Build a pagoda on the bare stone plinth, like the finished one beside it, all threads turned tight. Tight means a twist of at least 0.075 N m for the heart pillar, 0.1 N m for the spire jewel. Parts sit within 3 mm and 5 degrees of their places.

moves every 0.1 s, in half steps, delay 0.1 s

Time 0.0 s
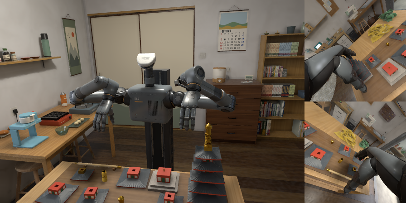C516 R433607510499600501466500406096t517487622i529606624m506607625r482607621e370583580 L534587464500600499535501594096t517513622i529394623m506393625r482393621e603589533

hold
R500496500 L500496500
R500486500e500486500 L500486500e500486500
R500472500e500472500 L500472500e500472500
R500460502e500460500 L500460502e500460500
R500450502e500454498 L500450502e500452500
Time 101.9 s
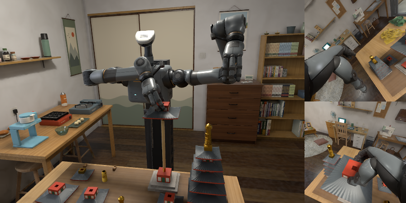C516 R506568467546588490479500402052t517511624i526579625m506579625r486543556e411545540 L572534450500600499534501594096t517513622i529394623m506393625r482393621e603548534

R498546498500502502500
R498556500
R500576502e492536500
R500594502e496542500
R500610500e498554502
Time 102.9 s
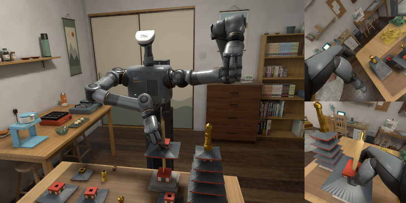C516 R506614467544589490478500402052t516511624i526579625m506579625r486543556e411567541 L572534450500600499534501594096t517513622i529394623m506393625r482393621e603547534

R498612500e516560513
R500596500e516550513
R500566500t503528496i499486498e514534508
R498540500
R498518500
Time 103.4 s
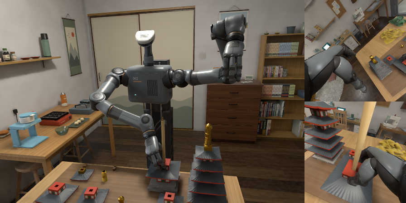C516 R506642467544589490478500402052t516510624i526579625m506579625r486543556e415581544 L572534450500600499534501594096t517513622i529394623m506393625r482393621e603547534

hold
Rt503530495
hold
Rt503531494i499485497
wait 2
Rt501516498i500493499m500493498
R498498502t500499500i500500501m500499500
Ri500501500m500501500
R496496502t500499500i500501500m500501500
R480478507t500499500i500502500m500502500
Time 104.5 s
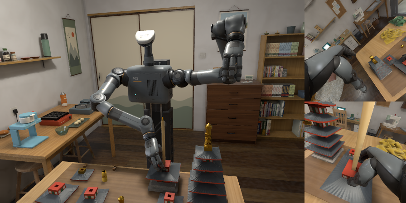C516 R506644467544589490478500402056t517508624i527580625m506580625r486543556e415583544 L572534450500600499534501594096t517513622i529394623m506393625r482393621e603547534

R456458510t500498500i500503500m500503500
R421456515500504500500t500494500i501508500m500508500r500498504e427468519
R397466514502510500500t500496500r500499505e419470531
R384482502502526500500t500499500r500499505e429488540
R378498490500542500500r500499505e447502538
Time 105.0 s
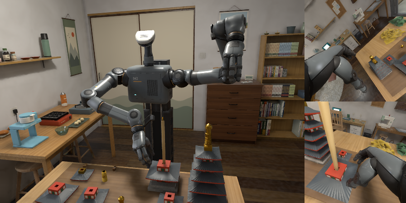C516 R490635470543589488475500403068t517503624i527588625m506588625r487542559e401577549 L572534450500600499534501594096t517513622i529394623m506393625r482393621e603547534

R378508484500550500500r500499505e459508535
R379508480500552500500r500499504e467508531
R379510480500554500500e475510527
R379510480500554500500e481506521
R379508478500554500500e485504518
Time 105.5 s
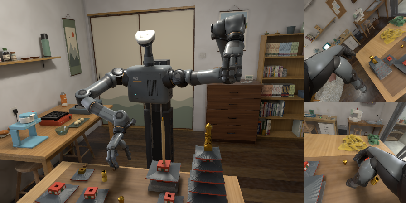C516 R454636465533589469432500427069t517504624i527589625m506589625r487540566e390579558 L572534450500600499534501594096t517513622i529394623m506393625r482393621e603547534

R381510478500552500500e490504512
R381510478498552500500e494506508
R381510478498554500500e500506504
R383508478500552500500e506504496
R383508478500552502500e510504492
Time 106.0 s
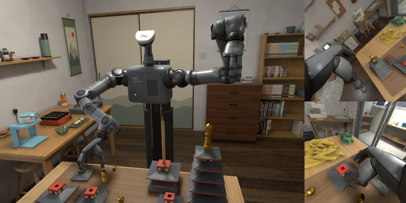C516 R420639459514589456405500469069t517504624i527589625m506589625r487540566e387580561 L572534450500600499534501594096t517513622i529394623m506393625r482393621e603547534

R381506478500552502500e517506485
R381506478500552500500e521504481
R383512478500552500500e531504473
R391518478500548502500e543508467
R430534486500532502500e543512471
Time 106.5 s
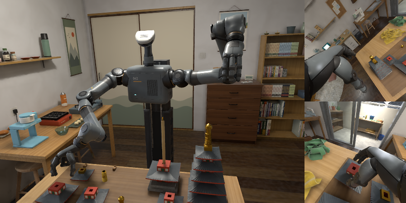C516 R390641454494589455401500512069t517504624i527589625m506589625r487540566e392581557 L572534450500600499534501594096t517513622i529394623m506393625r482393621e603547534

R472546495498514500500
R496534500
hold
hold
R500500500
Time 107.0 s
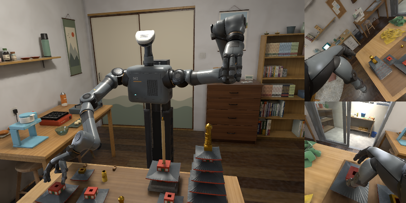C516 R381649453487589455404500527069t517504624i527589625m506589625r487540566e399584553 L572534450500600499534501594096t517513622i529394623m506393625r482393621e603547534

hold
hold
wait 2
R500520506
R498540510t500508500i500497500m500496500r500500499
R498550508t500502500i500499500m500498500r500500501
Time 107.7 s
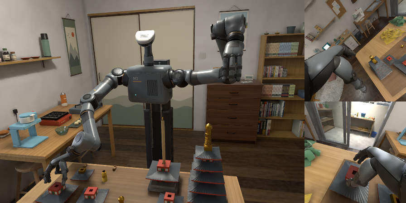C516 R381650453487589455404500527069t517504624i527589625m506589625r487540566e399585553 L572534450500600499534501594096t517513622i529394623m506393625r482393621e603547534

R500542502500500500500t500506500i499494500m500493500r500500501
R500526502t500509500i499489500m500489500
Rt500511500i499489500m500489500
Rt500503500i500496500m500495500
Rt500504499i500497499m500497499
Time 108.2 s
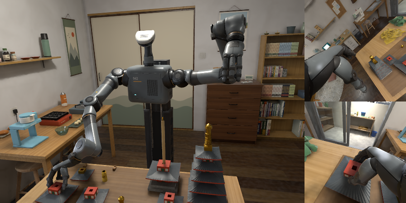C516 R380659454487589456404499527049t517513624i526578625m506579625r487540567e402589553 L572534450500600499534501594096t517513622i529394623m506393625r482393621e603547534

R500500500t502520496i499490498m500490497r500500497
Rt503535492i499484497m500484495
Rt504539489i499482496m500482494r500500497
R500494500t504540489i498480496m500480494r500500497
R500468500t504539488i498479496m500479494r500500497
